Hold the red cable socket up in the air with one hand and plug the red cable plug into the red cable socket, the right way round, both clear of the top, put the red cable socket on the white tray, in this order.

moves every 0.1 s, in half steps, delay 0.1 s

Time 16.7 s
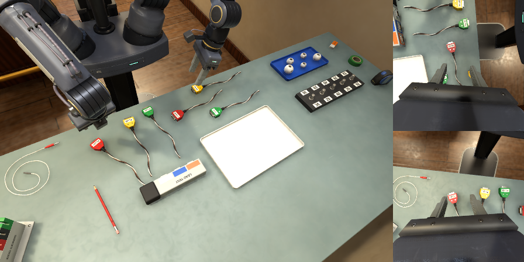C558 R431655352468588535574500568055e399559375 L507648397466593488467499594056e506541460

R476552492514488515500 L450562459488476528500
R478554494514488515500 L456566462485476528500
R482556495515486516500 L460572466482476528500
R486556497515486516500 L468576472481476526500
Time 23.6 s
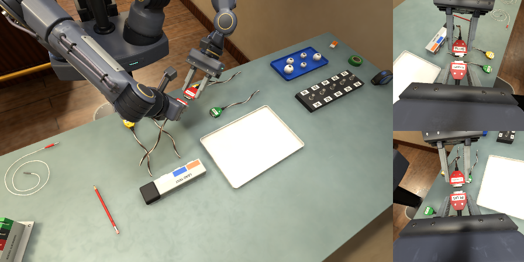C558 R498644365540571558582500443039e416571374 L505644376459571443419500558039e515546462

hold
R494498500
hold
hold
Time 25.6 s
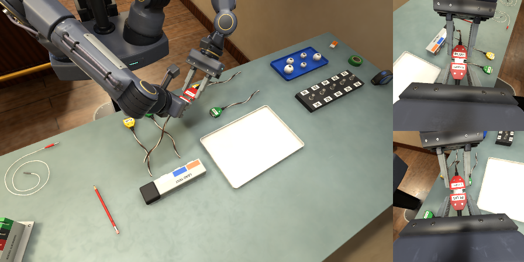C558 R500644368542570558581500441039e417570374 L505644375459570442418500558039e515546463

R511496523 L486498488
R511496526506496494500 L483498485496502501500
R512496527 L482496484494502503500
hold
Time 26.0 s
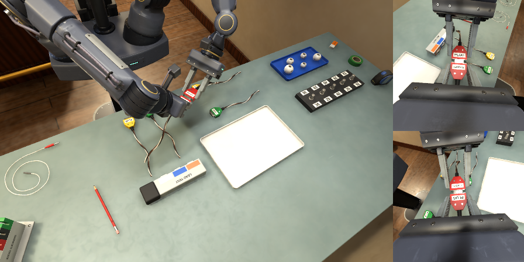C558 R501644368542570558582500442039e417571375 L506644375459570441419501558039e516547462

hold
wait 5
R506496521506498497500 L485498490
R504496518504498499500 L489498494499500501500
R502496514 L492498497
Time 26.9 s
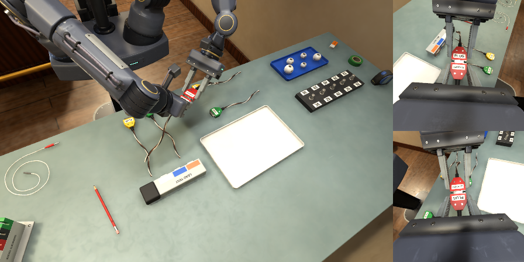C558 R501644369542570558581500442039e417571375 L505644375458569441419501558039e516547462

R500496508501500499500 L494498500500500500500
R497498506 L497498503500498500500
R494498500500500500500 L498498504501498499500
hold
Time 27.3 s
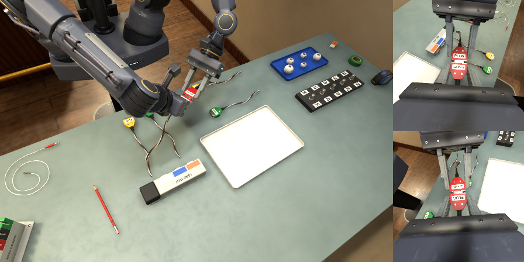C558 R501644369542570558582500442039e417570375 L505644375459570441418500558039e515546463

hold
hold
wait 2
R496498498499502501531
hold
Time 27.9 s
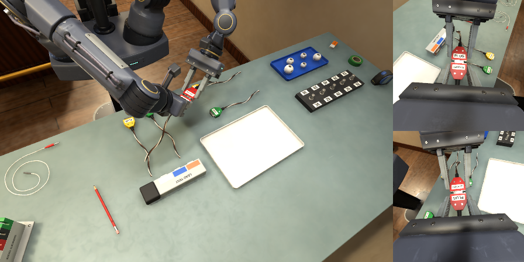C558 R501644369541570559582500442039e417570375 L505644375459570442418500558039e515546463

hold
R496498498500500500500
hold
hold
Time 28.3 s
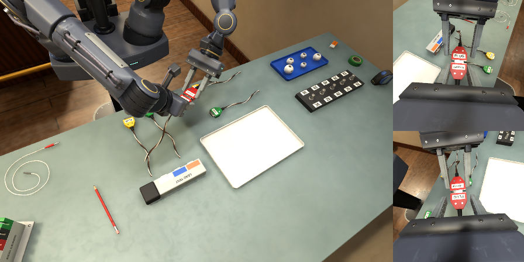C558 R501644369541570558581500442064e417570375 L505644376460570442418500557039e515546463

hold
R492490494
R485478484
R475462471 L511498497
